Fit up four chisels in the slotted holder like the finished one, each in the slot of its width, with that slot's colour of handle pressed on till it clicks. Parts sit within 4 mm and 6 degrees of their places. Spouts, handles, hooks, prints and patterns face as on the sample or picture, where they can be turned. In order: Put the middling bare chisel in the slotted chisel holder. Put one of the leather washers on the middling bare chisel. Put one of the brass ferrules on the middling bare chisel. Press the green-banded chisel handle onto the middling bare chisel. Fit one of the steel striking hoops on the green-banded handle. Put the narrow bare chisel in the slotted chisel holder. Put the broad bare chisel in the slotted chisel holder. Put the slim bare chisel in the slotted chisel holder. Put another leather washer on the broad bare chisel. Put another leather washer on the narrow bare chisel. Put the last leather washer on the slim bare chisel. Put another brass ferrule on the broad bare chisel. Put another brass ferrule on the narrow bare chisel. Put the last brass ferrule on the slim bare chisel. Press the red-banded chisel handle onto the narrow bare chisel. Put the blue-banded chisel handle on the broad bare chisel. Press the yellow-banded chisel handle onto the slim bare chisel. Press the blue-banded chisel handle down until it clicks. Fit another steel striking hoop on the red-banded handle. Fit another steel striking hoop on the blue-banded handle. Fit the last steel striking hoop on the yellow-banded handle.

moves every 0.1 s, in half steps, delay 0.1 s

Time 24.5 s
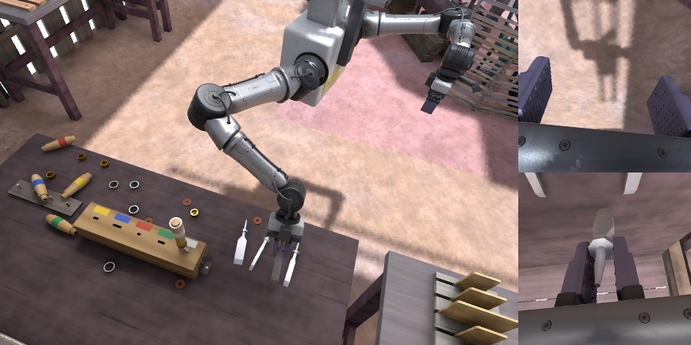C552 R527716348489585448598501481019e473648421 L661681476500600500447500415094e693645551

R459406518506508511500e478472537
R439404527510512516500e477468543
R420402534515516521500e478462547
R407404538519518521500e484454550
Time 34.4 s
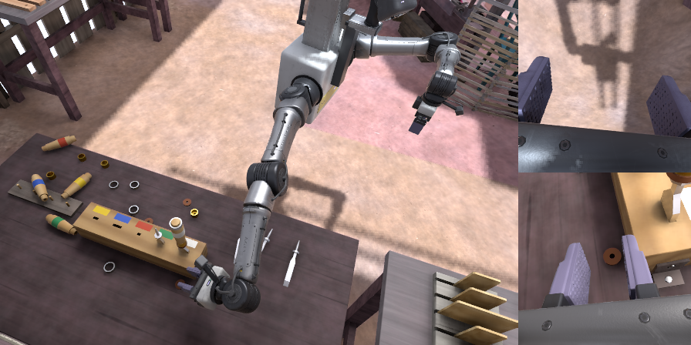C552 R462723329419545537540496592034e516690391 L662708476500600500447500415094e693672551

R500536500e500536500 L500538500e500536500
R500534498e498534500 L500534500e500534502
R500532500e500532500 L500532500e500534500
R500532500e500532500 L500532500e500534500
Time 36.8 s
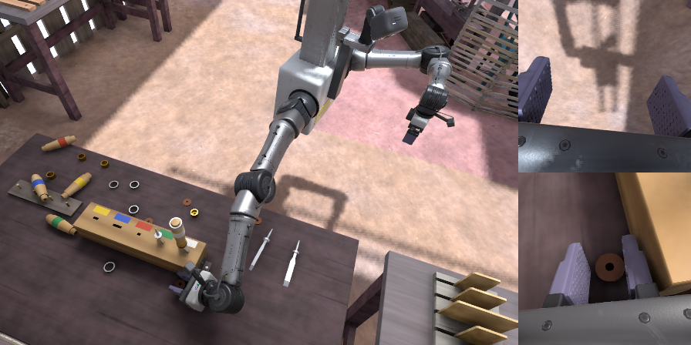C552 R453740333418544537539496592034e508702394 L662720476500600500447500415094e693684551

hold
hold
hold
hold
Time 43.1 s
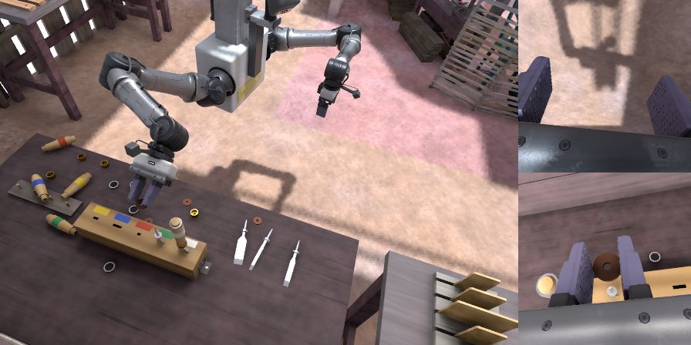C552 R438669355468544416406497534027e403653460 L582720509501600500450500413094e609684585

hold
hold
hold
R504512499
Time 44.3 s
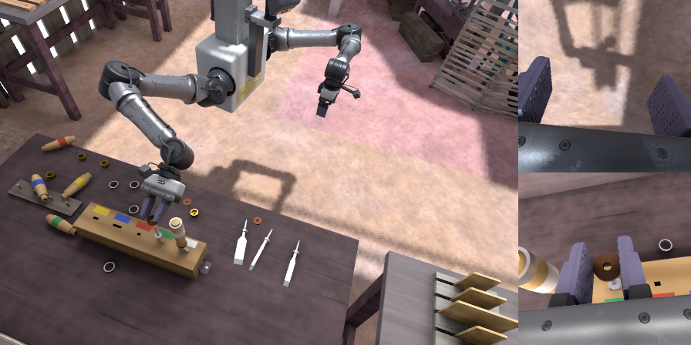C552 R440691355469544416406497534027e401660455 L581720509500600500450500413094e609684585

R500532500
R502516500
hold
R500500500
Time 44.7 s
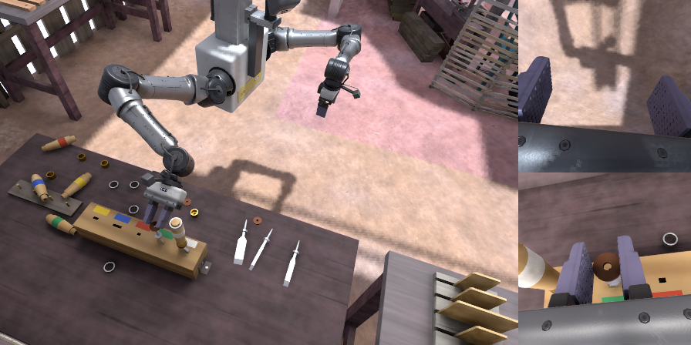C552 R440697355469544416406497533027e401661454 L581720509500600500450500413094e609684585

hold
hold
R498506500
R496512499502500500500
R498518500
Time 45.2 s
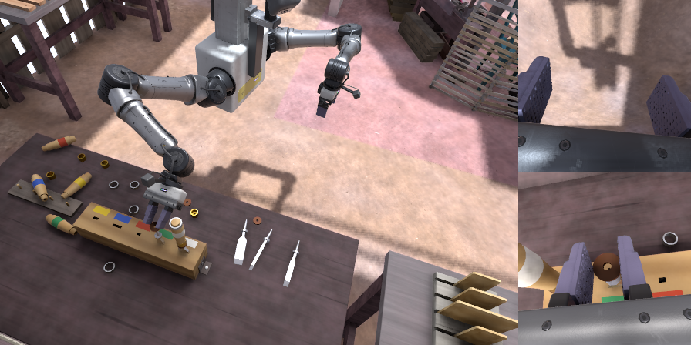C552 R440698355469544416406497533027e401661454 L581720509500600500450500413094e609684585

R500522502
R500532502
R500540500
R500540500
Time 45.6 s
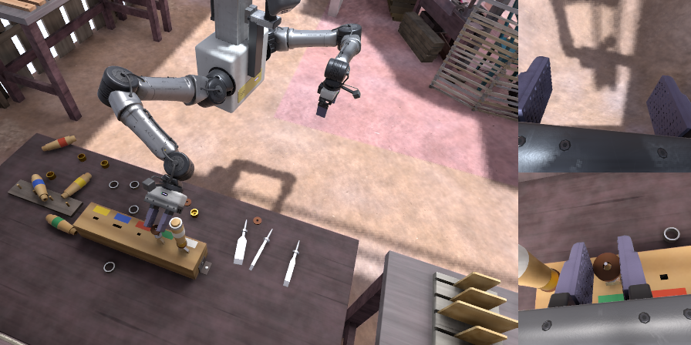C552 R439704355469545416406497533027e401663453 L581720509500600500450500413094e609684585

R500534500500500500516
R500520500
hold
hold
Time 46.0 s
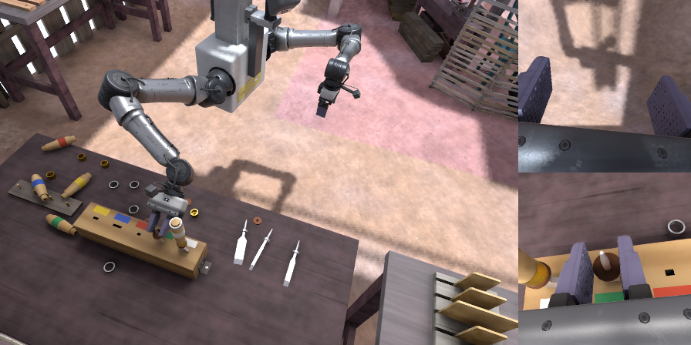C552 R439709355469545416406497533030e401665452 L581720509500600500450500413094e609684585

hold
hold
hold
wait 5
R504490511
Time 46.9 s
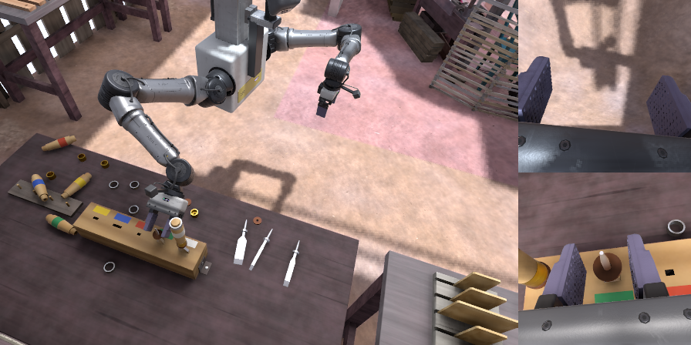C552 R439709355469545416406497533043e401665452 L581720509500600500450500413094e609684585

R509482522e494494511
R517484535508498499500e494490515
R523500546517494497500
R531528560531490493500
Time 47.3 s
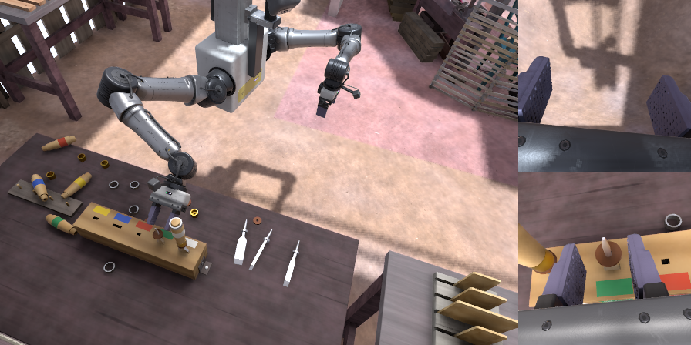C552 R443706362471549418405496531043e400662455 L581720509500600500450500413094e609684585

R540560571546486489500
R548582584559482485500
R552590593566480482500e492512501
R549584591563480484500e491522493
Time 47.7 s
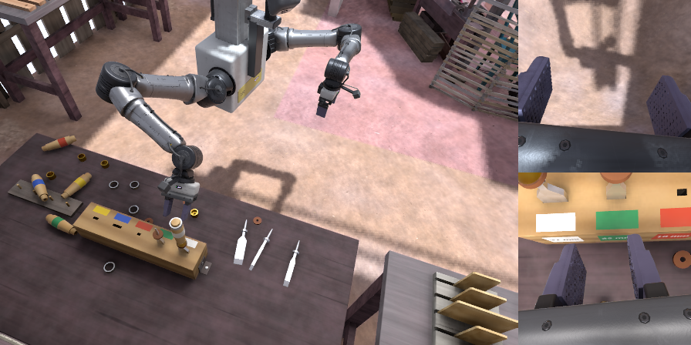C552 R452721378486579440402496518043e399662457 L581720509500600500450500413094e609684585

R542572579555484486500
R530550557538488490500
R521534536525492494500
R510516516
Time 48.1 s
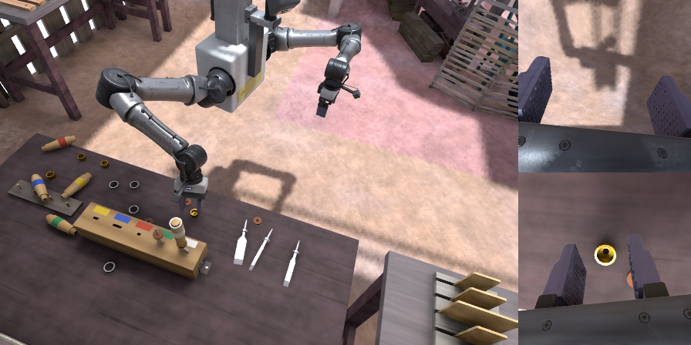C552 R458732391497593464400500508043e398665455 L581720509500600500450500413094e609684585

hold
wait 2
R500510500
R500520498
R501532496
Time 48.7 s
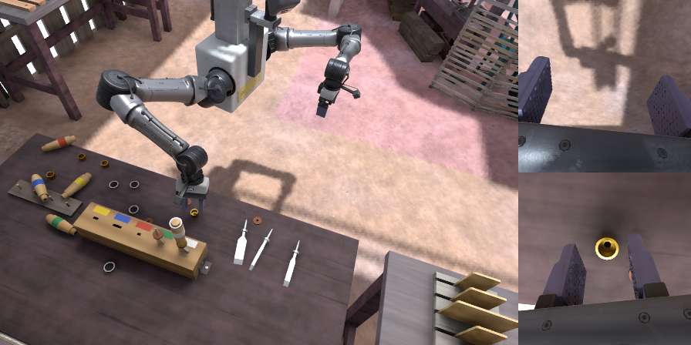C552 R459734391497594466400500508043e398666454 L581720509500600500450500413094e609684585

R499536496
R499534496
R498526498
R500516498
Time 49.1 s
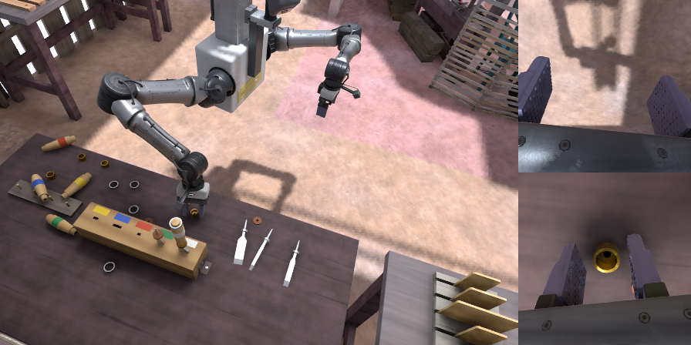C552 R458741390497594466400500508043e399668452 L581720509500600500450500413094e609684585

R500506500502500498500
hold
R500500500500500500460
R500500500500500500460
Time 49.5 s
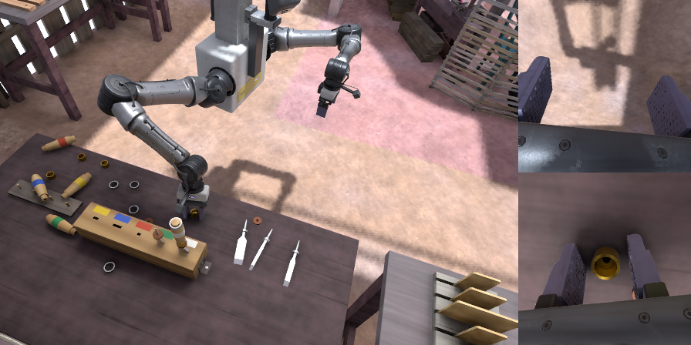C552 R458742390498594467400500508043e399668451 L581720509500600500450500413094e609684585

R500500500500500500460
hold
hold
R500500500500500500466
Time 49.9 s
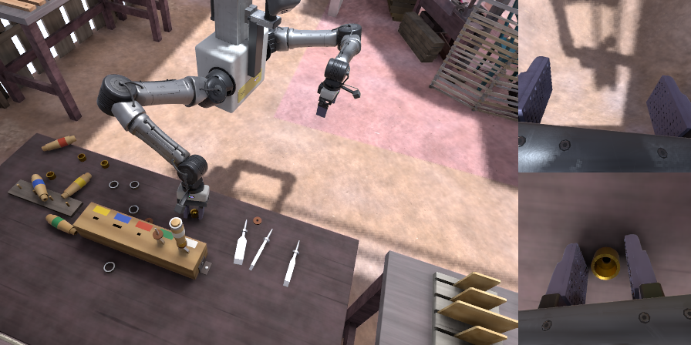C552 R458742390497594466400500508030e399668451 L581720509500600500450500413094e609684585

hold
hold
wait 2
R500486502
R500468502
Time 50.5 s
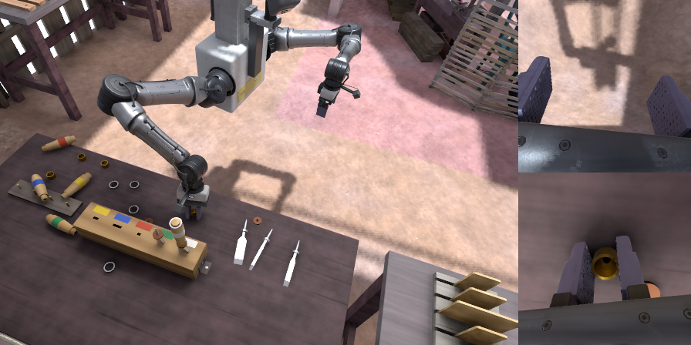C552 R458741390497594466400500508025e399668452 L581720509500600500450500413094e609684585

R497442495500502500500
R490422484500504500500
R479414464500508500500
R470416443500512500500
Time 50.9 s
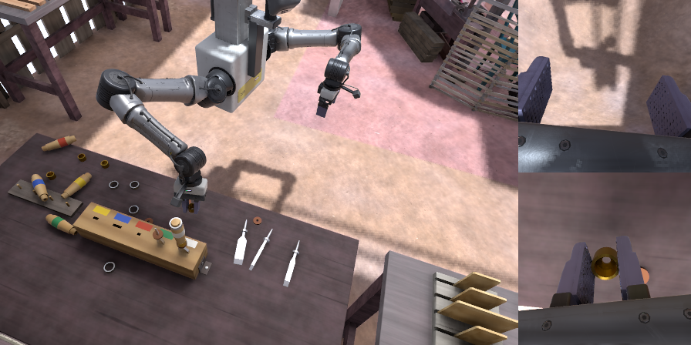C552 R456727387496594467401500511025e398665455 L581720509500600500450500413094e609684585

R461416425500516500500
R457412414500516500500
R453412412500518500500
R455414414500518500500
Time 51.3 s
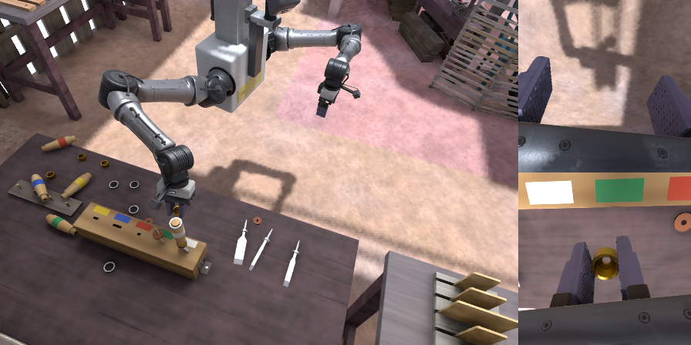C552 R448710371493594468402500522025e402665451 L581720509500600500450500413094e609684586

R458420421500516502500
R464432430498514502500
R474460447498512502500
R483488467
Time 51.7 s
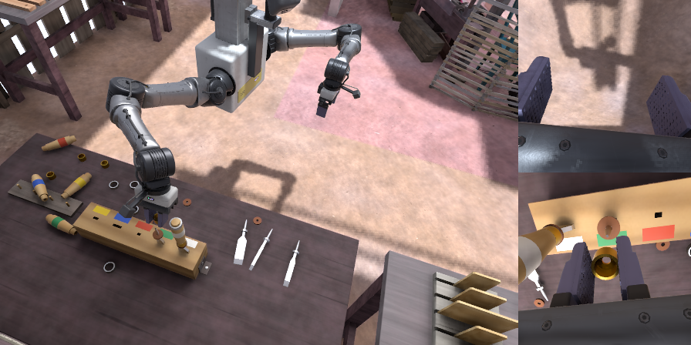C552 R440696357490594469405500532025e409665444 L581720509500600500450500413094e609684586

R492512485
R499522496
R500516500
R500506500
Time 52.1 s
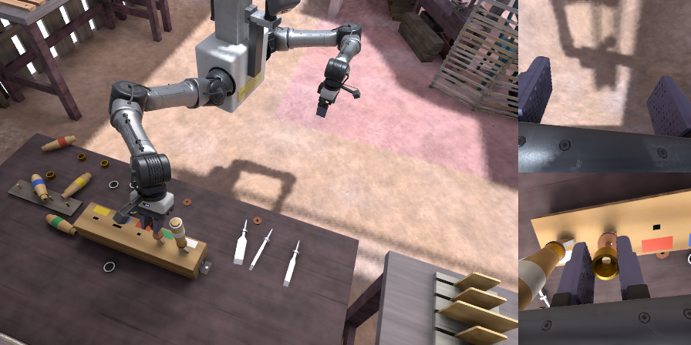C552 R439699355489594469405500533025e410666443 L581720509500600500450500413094e609684585

hold
hold
R500506500
R500514500
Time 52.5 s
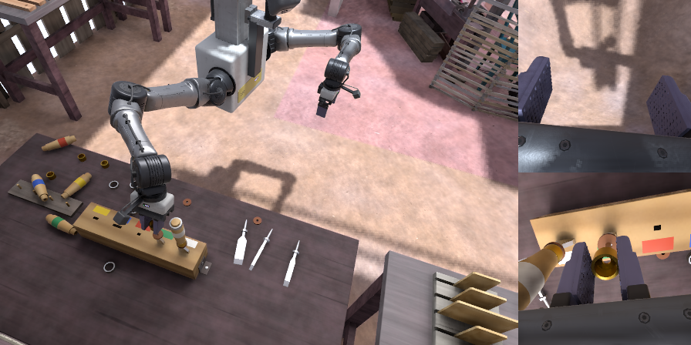C552 R439699355489594468405500533025e410666443 L581720509500600500450500413094e609684585

R500518500
R500520500
R500526500e498502502
R500534500
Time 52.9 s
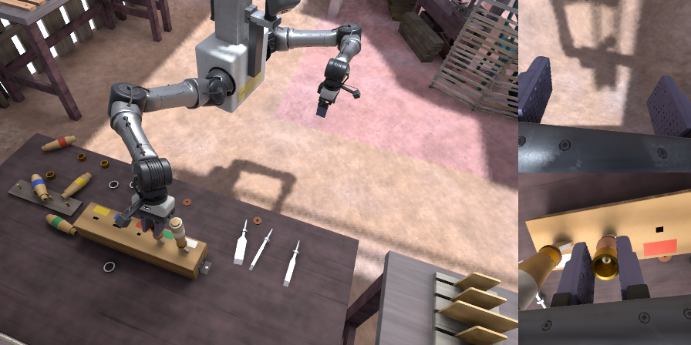C552 R439704355489594468405500533025e409668443 L581720509500600500450500413094e609684585

R500536500
R500532500500500500515
R500518500
hold
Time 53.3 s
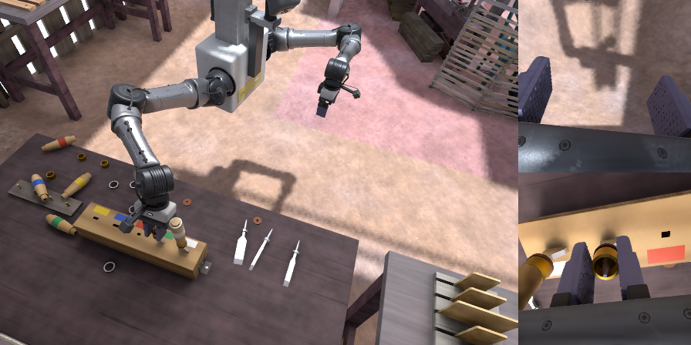C552 R439710355489594468406500533027e408669442 L581720509500600500450500413094e609684586

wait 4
R500500500
hold
hold
R501488504
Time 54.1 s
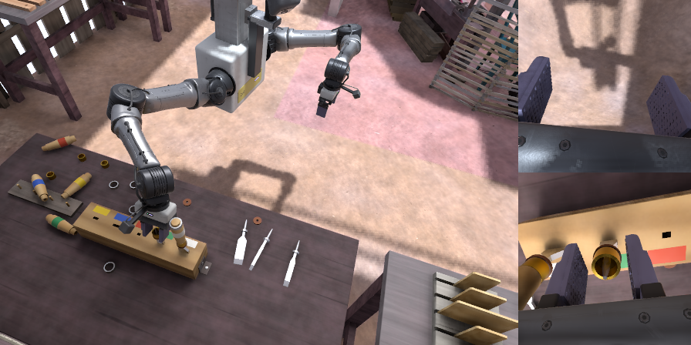C552 R439710355489594468406500533040e408669442 L581720509500600500450500413094e609684585

R503474509
R500460516500504498500
R491456519501508496500
R468464521501518492500
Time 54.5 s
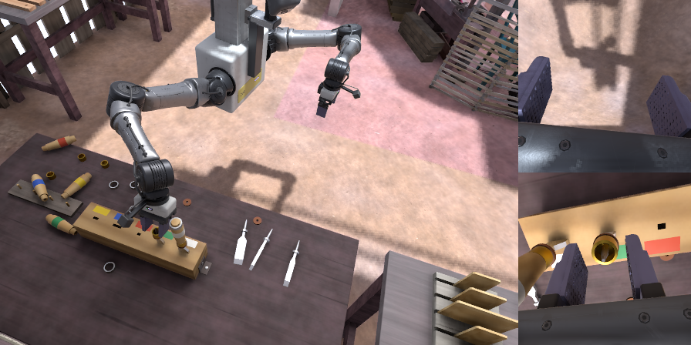C552 R439703358489594469406501535040e407666445 L581720509500600500450500413094e609684585

R444482522502530490500
R415498523502544484500e468492536
R399506527503552480500
R388510529503558480500
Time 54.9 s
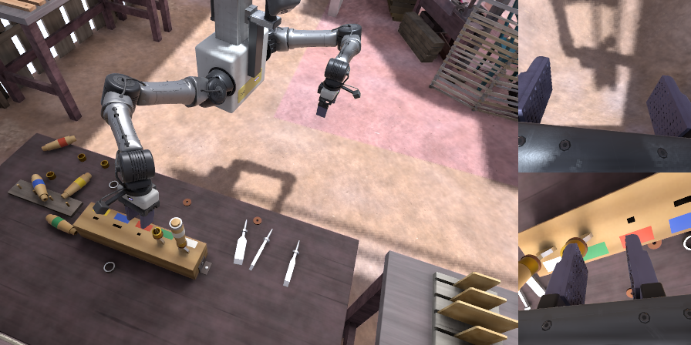C552 R424701362491596473420510560040e401665452 L581720509500600500450500413094e609684586

R386516529503558480500
R386520529503560478500
R386526529503560478500e468510536
R386532531503560480500
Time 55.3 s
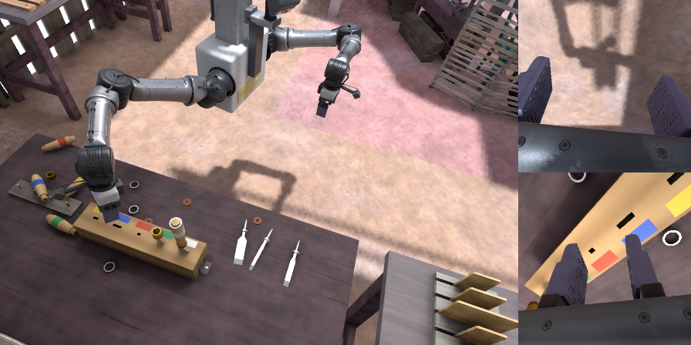C552 R400705368496597478454518587040e393668459 L581720509500600500450500413094e609684586

R388538529503558480500
R388548529503558478500
R386554529503560478500
R386558529503560480500
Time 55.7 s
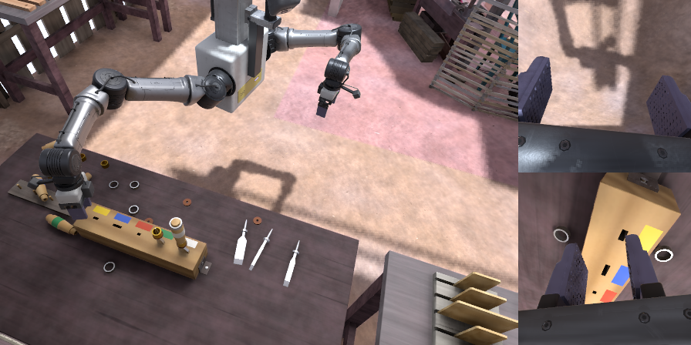C552 R377715374502598481497519598040e387674464 L581720509500600500450500413094e609684586

R390560527503558480500e481540505
R401560525503552482500e486540500
R414552521502546484500e491542493
R439538515502532490500e495532491
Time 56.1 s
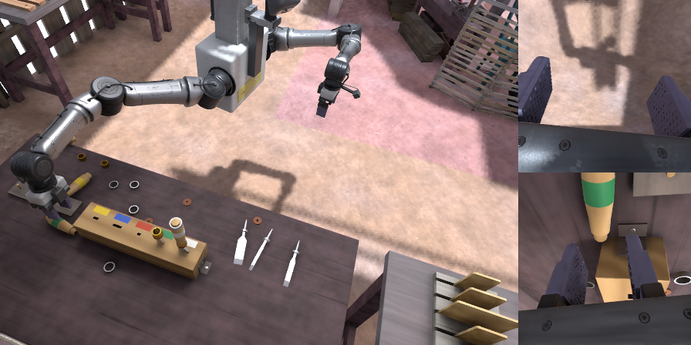C552 R357726380509598481536515592040e384683464 L581720509500600500450500413094e609684586

R462524508501520494500
R483510503500510498500
hold
R500500500
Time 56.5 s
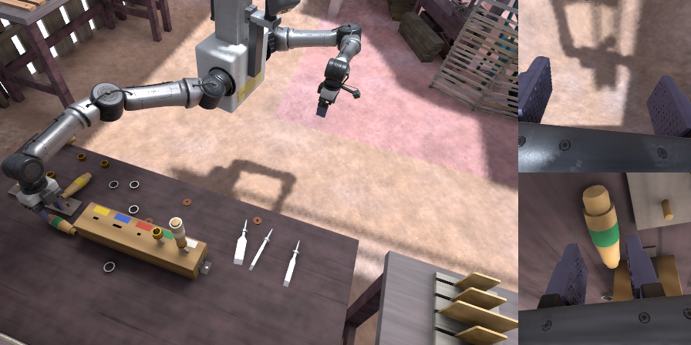C552 R351730381510598480545514588040e383686463 L581720509500600500450500413094e609684586

hold
R500502500
R500510498
R503520494
R505528493
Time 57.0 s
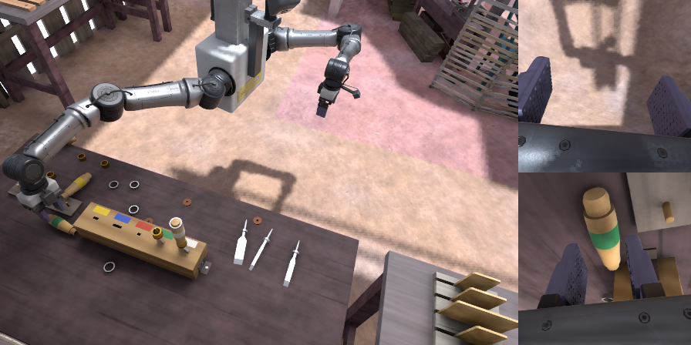C552 R352732380509598480545514588040e383687463 L581720509500600500450500413094e609684585

R505534493
R503538492
R503538492
R503532492
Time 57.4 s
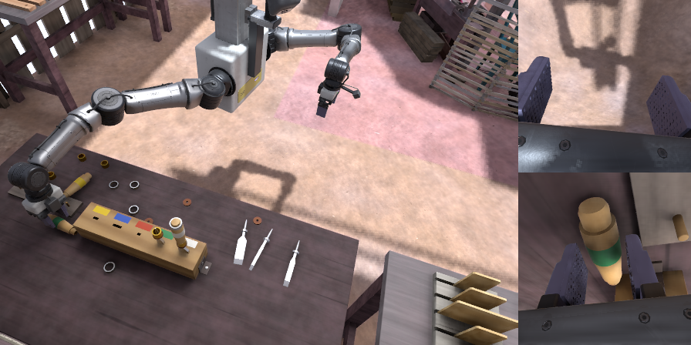C552 R352739379509598480545514588040e383691462 L581720509500600500450500413094e609684585

R503524494
R501514496
R500506498
hold
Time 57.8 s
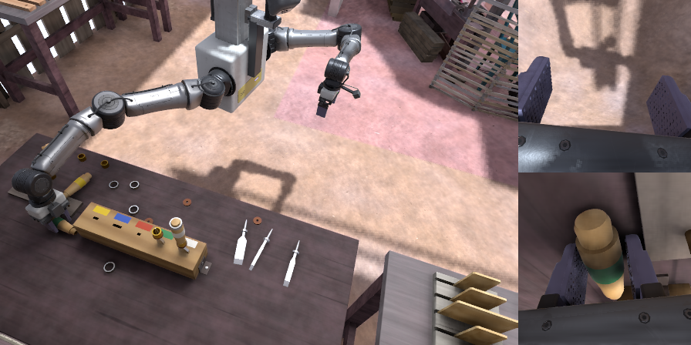C552 R353742378509598480545514588040e383693461 L581720509500600500450500413094e609684585

R500498500500500500460
hold
hold
hold
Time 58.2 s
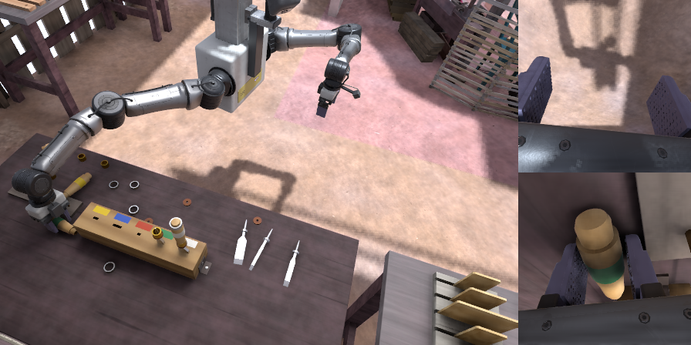C552 R353742378509598480545514588040e383692461 L581720509500600500450500413094e609684585

hold
hold
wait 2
R497488504
R497470506
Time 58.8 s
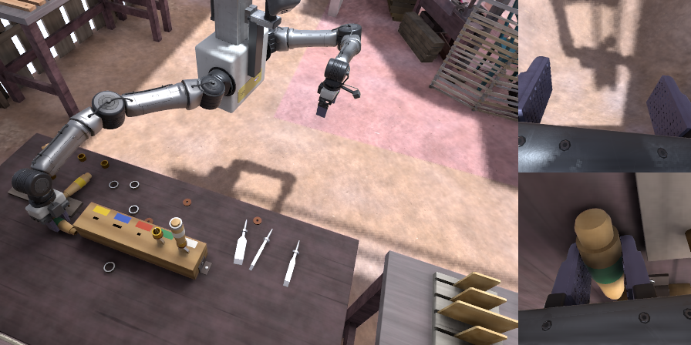C552 R353742378509598480545514588031e383692461 L581720509500600500450500413094e609684585

R498438512500498502500
R504414513499496506500e503444521
R519396509497490518500e505422531
R542394501496482528500e511414536
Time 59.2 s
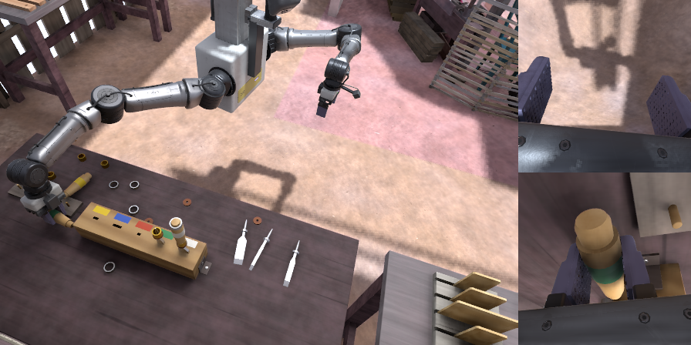C552 R353729380506598480543516589031e383682465 L581720509500600500450500413094e609684585

R571406489492472541500e517408537
R592424478490468551500
R606440470489464557500
R608448466489462557500
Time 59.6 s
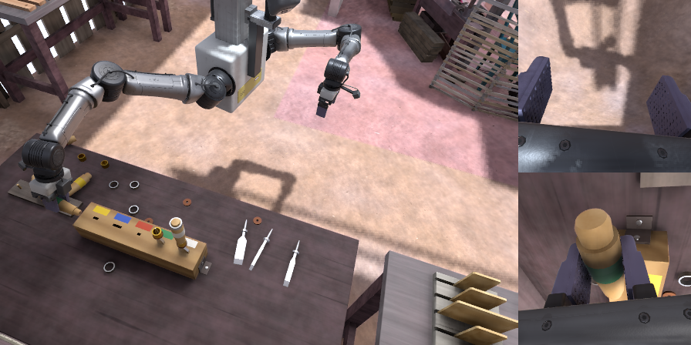C552 R368710378480594473517530594031e389663471 L581720509500600500450500413094e609684585

R611450465489462557500
R611450465489462559500
R611452463489462559500e546460479
R613450463489462559500e519500471
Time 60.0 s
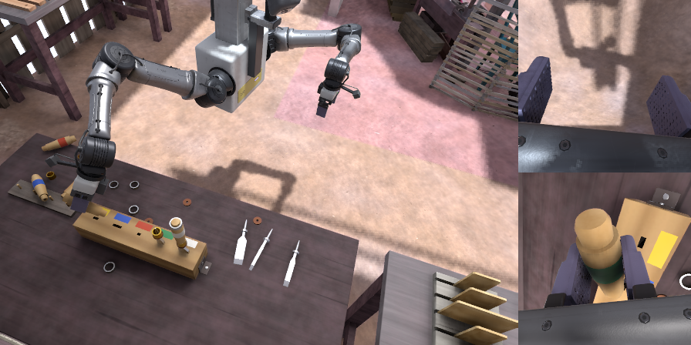C552 R391700370453577457477536590031e400650469 L581720509500600500450500413094e609684585

R613448463489464559500e514512464
R613446463489464559500e521510457
R615446461488462561500e537494455
R615448463489462559500e553480460
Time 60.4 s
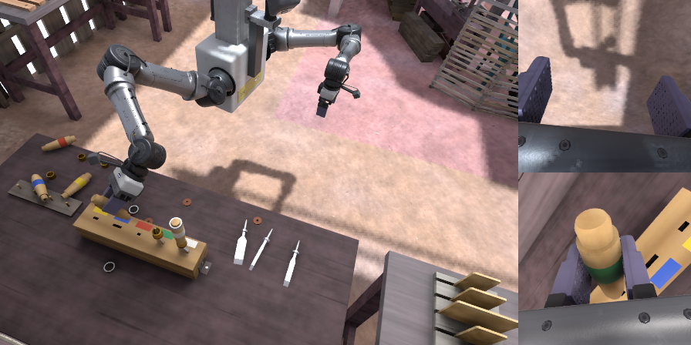C552 R414689363440550438442526577031e404651461 L581720509500600500450500413094e609684585

R607452466489466555500
R593460472491470547500
R568478478493478533500
R543498486495486521500
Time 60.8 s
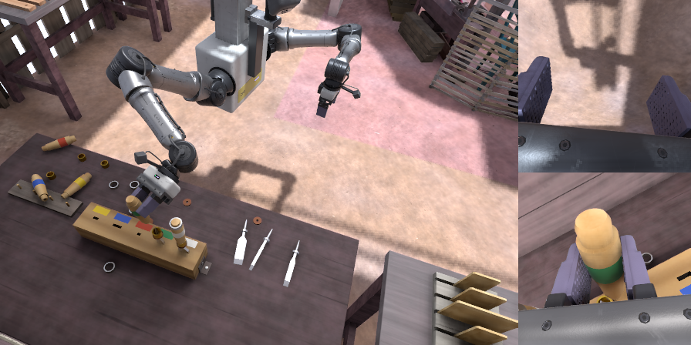C552 R435680357442523422420505560031e415646455 L581720509500600500450500413094e609684585

R519518493
R506524499499498504500
R500516500
R498506500
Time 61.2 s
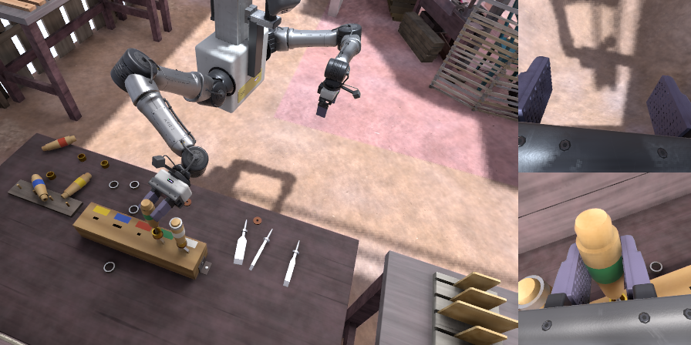C552 R439683355444518419417500557031e417647453 L581720509500600500450500413094e609684585

hold
hold
R500506500
R498512500
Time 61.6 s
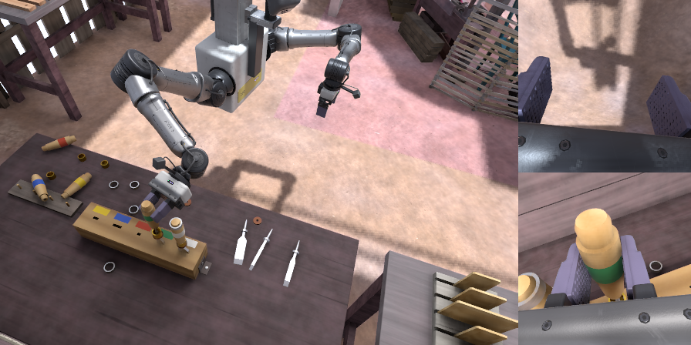C552 R439684355444518419418500557031e417647452 L581720509500600500450500413094e609684585

R498514500
R500516500
R500522500
R500530500
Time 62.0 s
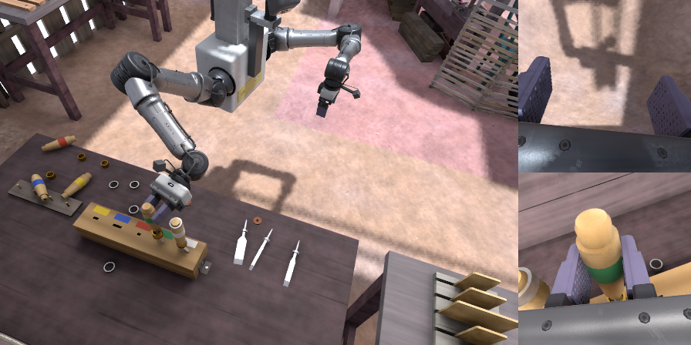C552 R439688355444518419418500557031e417648451 L581720509500600500450500413094e609684585

R500532500
R500532500
R500526500
R500520500
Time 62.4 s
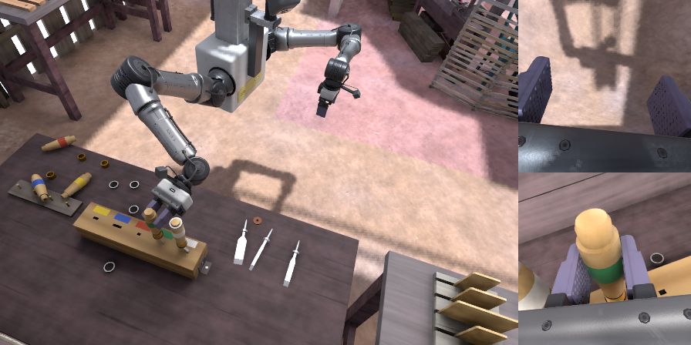C552 R439693355444518419418500557031e417651449 L581720509500600500450500413094e609684586

R500522500
R500528500
R500532500
R500538500
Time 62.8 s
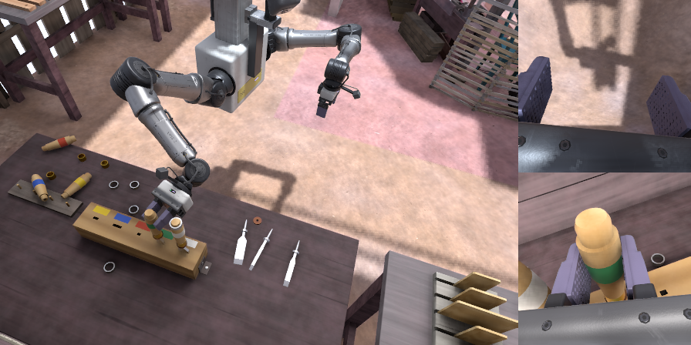C552 R439694355444516419418500557032e417651449 L581720509500600500450500413094e609684585

hold
hold
R501530504
R501522504
R502514502
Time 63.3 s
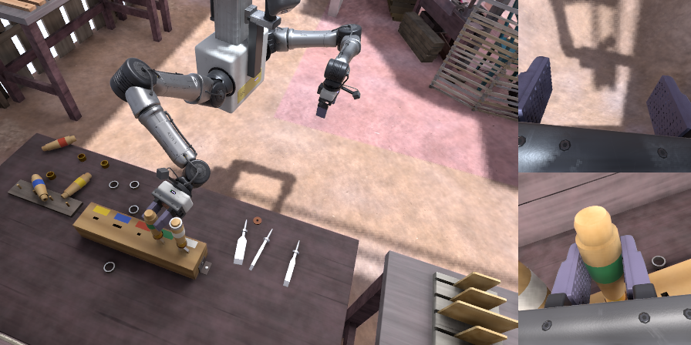C552 R439694355444514418417500556031e417651449 L581721508500600500450500413094e609685585

R502504502
R500498502
R500490502
hold
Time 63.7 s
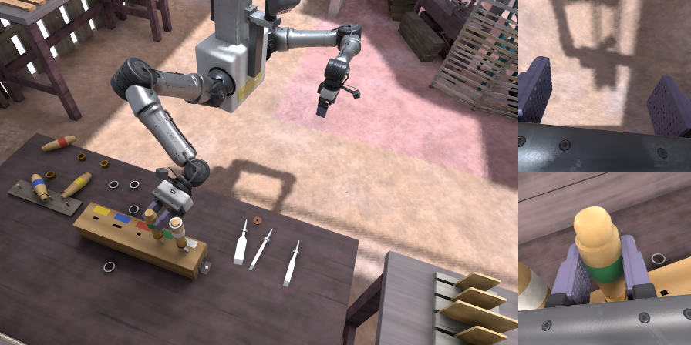C552 R439694355445517419417500556031e417651449 L581720509500600500450500413094e609684586

R500490500
hold
hold
R500504500500500500500
R500510502498500502516
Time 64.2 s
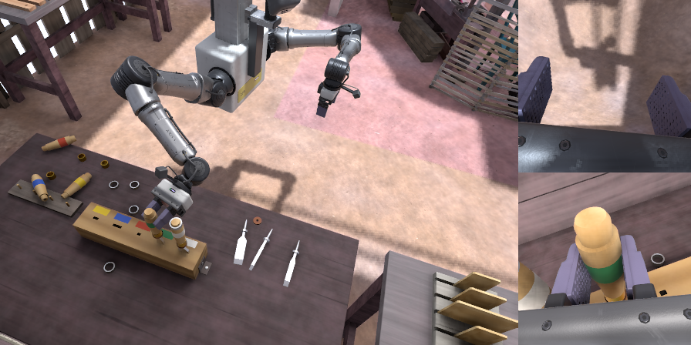C552 R439693355445517419417500556031e417650449 L581720509500600500450500413094e609684585

hold
hold
hold
hold
